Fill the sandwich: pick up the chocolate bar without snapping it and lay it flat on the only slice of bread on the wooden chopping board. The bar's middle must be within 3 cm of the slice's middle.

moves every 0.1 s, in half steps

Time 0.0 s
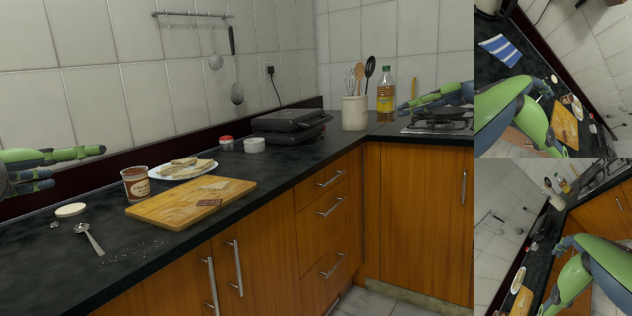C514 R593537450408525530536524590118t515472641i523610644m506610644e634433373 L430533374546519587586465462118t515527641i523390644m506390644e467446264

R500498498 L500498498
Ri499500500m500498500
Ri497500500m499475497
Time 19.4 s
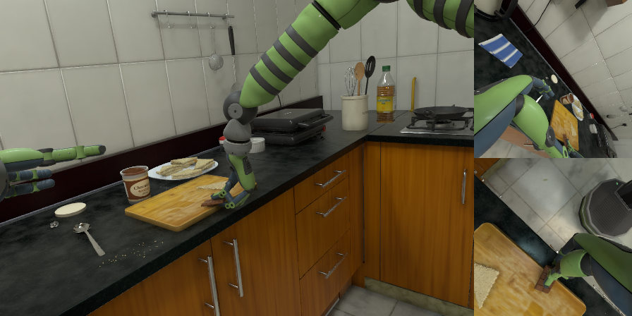C514 R477583453433565535558576470000t516530646i515555643m507535577e567470408 L430533374546519587586465462118t515527641i523390644m506390644e468446264

R500482500510500521500t499502500i500498500
R500478500509500515500t498502500i500497500
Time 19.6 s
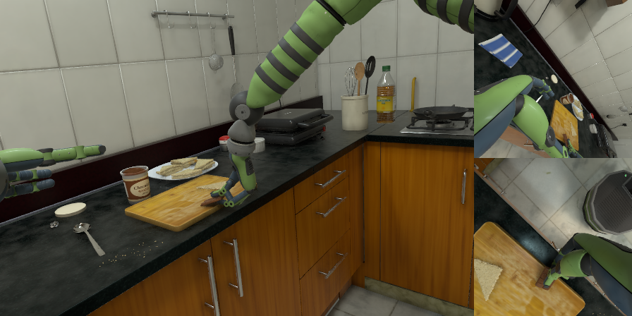C514 R477581453429560537553580472000t516531646i515554643m506535576e569468408 L430533374546519587586465462118t515527641i523390644m506390644e467446264

R496476502505500510500t499501500i500500501m500499504
R494476501503500506500t499504499i500497500
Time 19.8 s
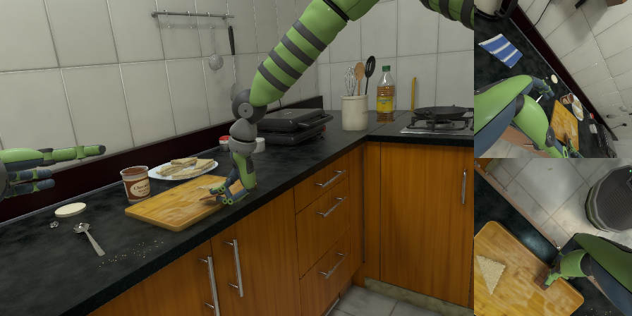C514 R476579453427557538551582474000t516531647i515554644m506534578e570466407 L430533374546519587586465462118t515527641i523390644m506390644e467446264

R496482504i500495500
hold
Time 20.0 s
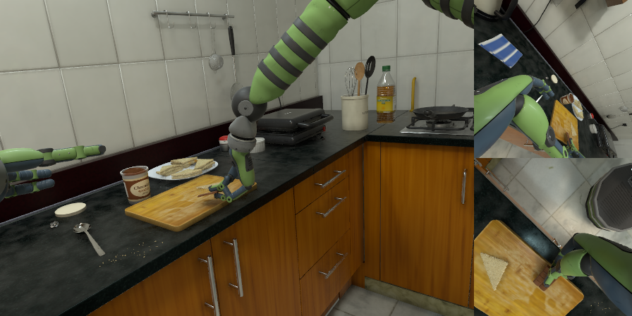C514 R476578454427556538550583474000t516533646i515552644m506534579e570466407 L430533374546519587586465463118t515527641i523390644m506390644e467446264

Rt499502500i500498499
R500498498t499503500i501497498m500499498
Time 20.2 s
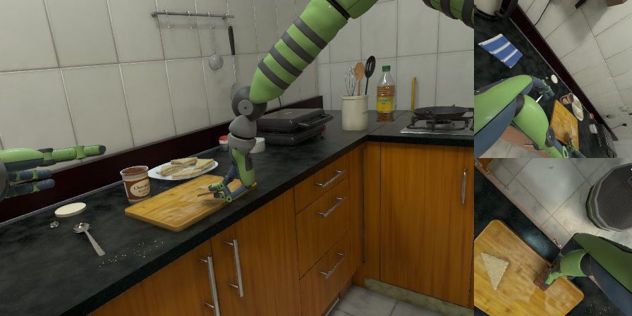C514 R476578454427556538550583474000t516532646i515552644m506535579e570466407 L430533374546519587586465463118t515527641i523390644m506390644e467446264

Rt499505500i501496498m500499496
Ri500496499m500500496
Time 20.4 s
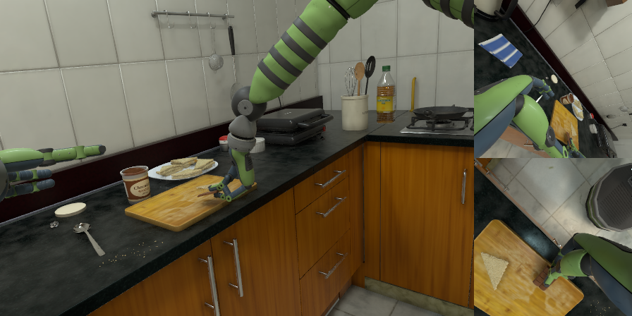C514 R476578454427556538550583474000t516533646i516552644m506535578e570466407 L430533374546519587586465463118t515527641i523390644m506390644e467446264

Rm501500496
R500496498
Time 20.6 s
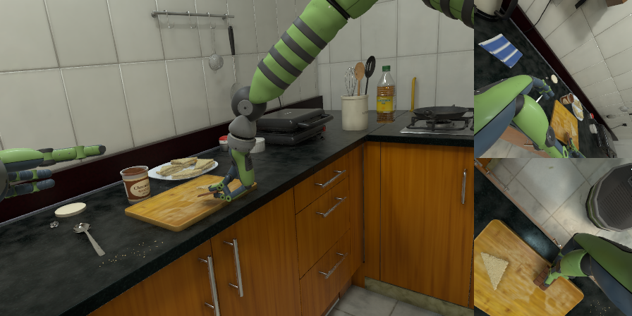C514 R476578454427556538550583474000t516533646i515552644m507535577e570466407 L430533374546519587586465463118t515527641i523390644m506390644e467446264

R498496496
hold
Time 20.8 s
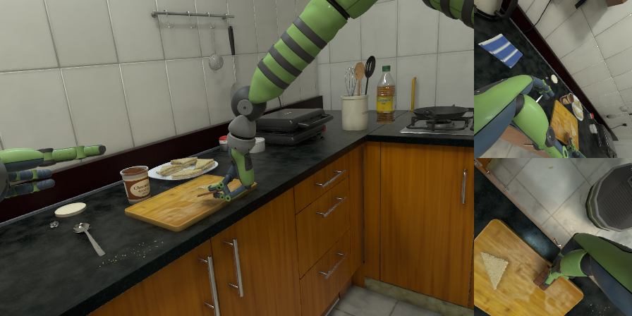C514 R475577453427556538550583474000t517533646i515552644m507535576e570466407 L430533374546519587586465463118t515527641i523390644m506390644e468446264

hold
hold
R503488510
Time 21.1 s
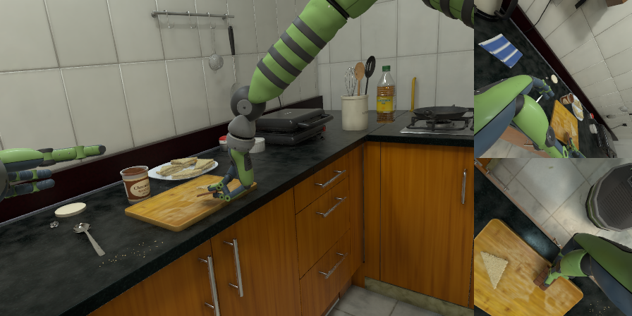C514 R475577453427556538550583474000t517533646i515552644m507535576e570466406 L430533374546519587586465463118t515527641i523390644m506390644e467446264

R502478522
R502470542
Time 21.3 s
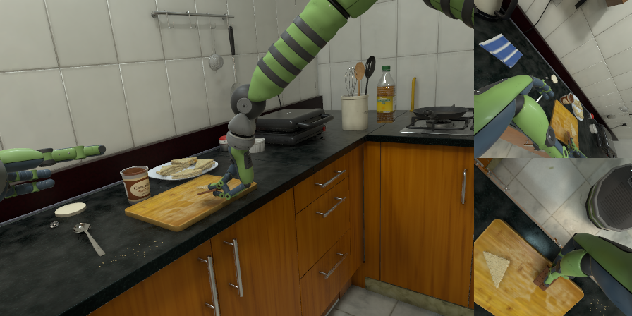C514 R476576455427556538550583474000t517533646i515552644m507535576e571466407 L430533374546519587586465463118t515527641i523390644m506390644e467446264

R503470556498500498500
R504474575
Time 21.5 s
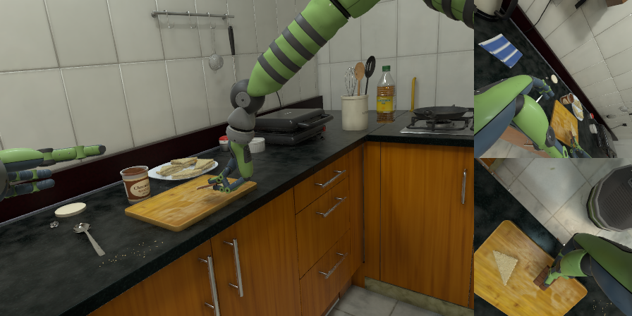C514 R476573459427557538550582474000t517533646i515552644m507535576e572467408 L430533374546519587586465463118t515527641i523390644m506390644e467446264

R505478589498500498500
R504486595
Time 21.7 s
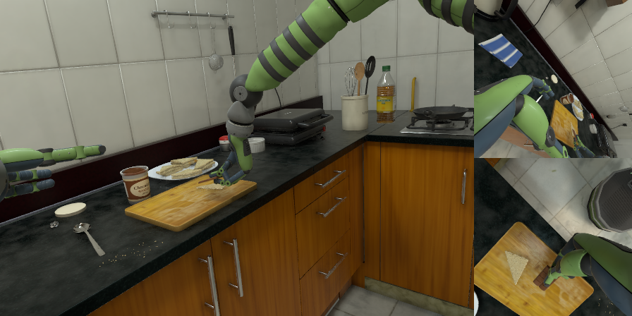C514 R476572467427558538551582473000t517533646i515552644m507535576e573470411 L430533374546519587586465463118t515527641i523390644m506390644e468446264

R504494591500500498500
R505504579
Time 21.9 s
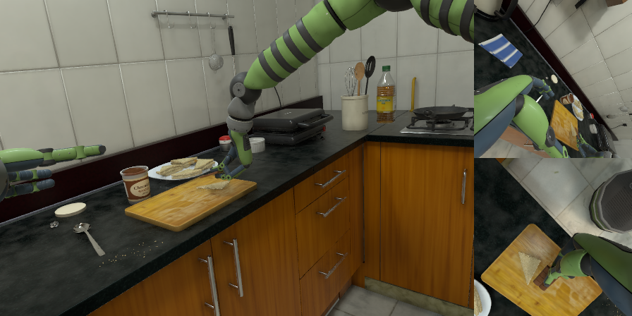C514 R476571475428558537551581473000t517533646i515552644m507535576e573475414 L430533374546519587586465463118t515527641i523390644m506390644e468446264

R505512565
R504518547500500500500
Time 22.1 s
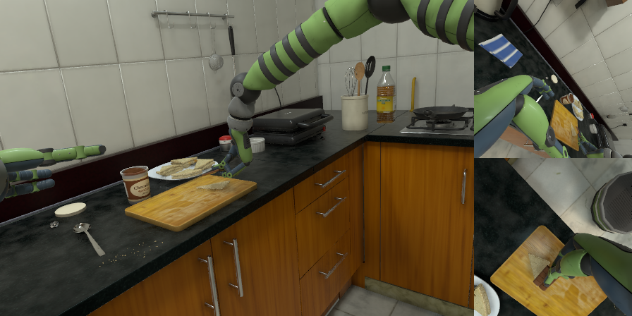C514 R477572482428558537552581473000t517533646i515552644m507535576e573480416 L430533374546519587586465463118t515527641i523390644m506390644e468446264

R502522528
R501522514500500498500
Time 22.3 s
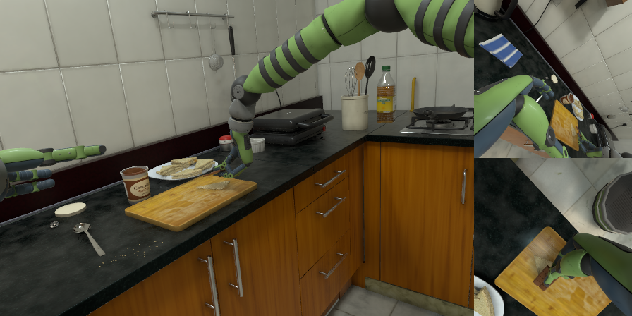C514 R477574485428559537552581473000t517533646i515552644m507535576e572483417 L430533374546519587586465463118t515527641i523390644m506390644e468446264

R500524504500500496500
R500520500499500494500
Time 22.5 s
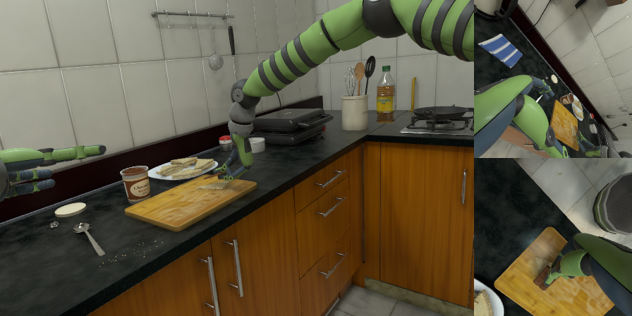C514 R477576486429559537553580473000t517533646i515552644m507535576e571485417 L430533374546519587586465463118t515527641i523390644m506390644e468446264

R500518498497500492500
R500512498495500492500e472520496
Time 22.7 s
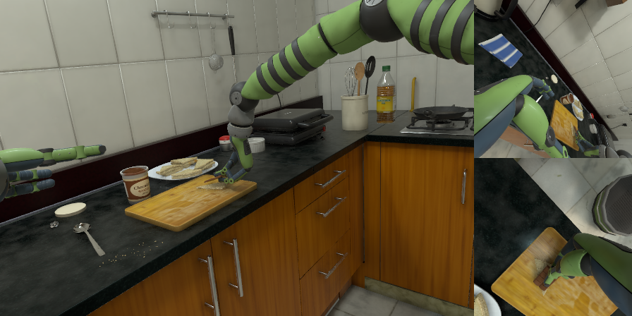C514 R477579486430561536555579472000t517533646i515552644m507535576e570487417 L430533374546519587586465463118t515527641i523390644m506390644e468446264

R502508498495502490500e472520494
R500506496e478516496
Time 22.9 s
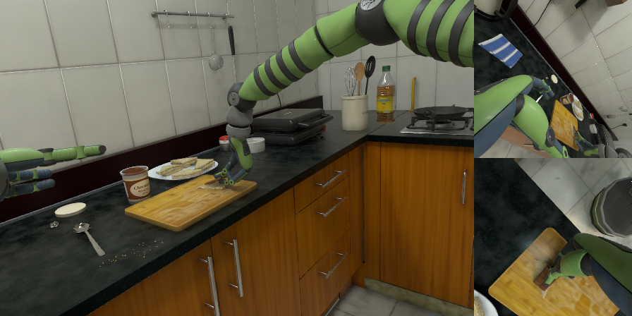C514 R477580486432564535557577470000t517533646i515552644m507535576e568488417 L430533374546519587586465463118t515527641i523390644m506390644e468446264

Re488512499
hold
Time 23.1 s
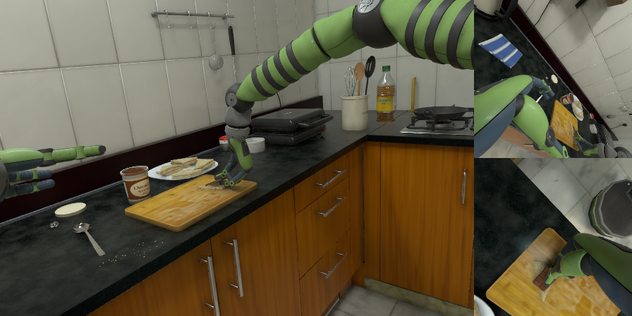C514 R477580485433565535558576470000t517533646i515552644m507535576e567489417 L430533374546519587586465463118t515527641i523390644m506390644e468446264

hold
hold
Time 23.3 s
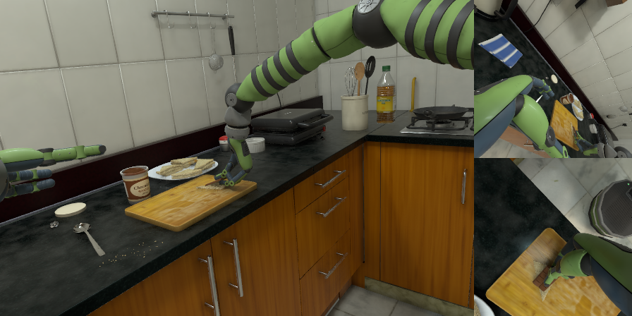C514 R477580485433565535558576470000t517533646i515552644m507535576e567489417 L430533374546519587586465463118t515527641i523390644m506390644e468446264

R498492502498498496500t498503500
R494490503497498494500t499501500i500499500m500500499
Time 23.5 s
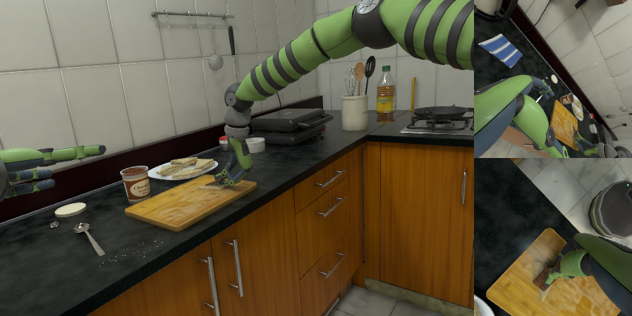C514 R477580486434566535559575470000t516533646i515552644m507535576e566489417 L430533374546519587586465463118t515527641i523390644m506390644e468446264

R494488501495500492500t500499500i500501500m500500499
R498492498495500490500m500500499
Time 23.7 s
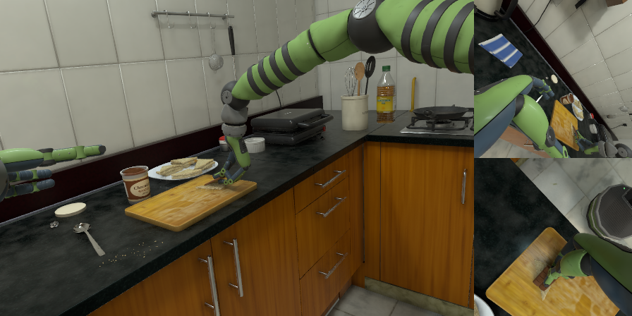C514 R476579486436569533561573468000t517532646i515553644m507535577e564491416 L430533374546519587586465463118t515527641i523390644m506390644e468446264

R504492496495500490500t500499500i500501500m500500499
R508494495495500490500t499500500
